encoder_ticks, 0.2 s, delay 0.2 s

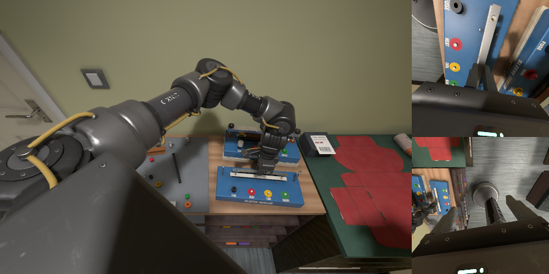R joints 153 42 -119 130 -75 44 -151, 370 -290 1365, 0 0 -100, -61 -79 0, 110. L joints 83 12 -111 78 -66 -2 101, 546 124 955, 0 0 -100, 83 56 0, 13. Torso joints 908. Head 40 49. Camera 111 50 1601, 51 42 -75, 64 -77 0
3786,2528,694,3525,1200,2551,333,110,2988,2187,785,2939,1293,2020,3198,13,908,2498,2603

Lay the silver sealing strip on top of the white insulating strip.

3786,2528,694,3525,1200,2551,333,110,2976,2184,781,2928,1302,2014,3190,8,908,2498,2603
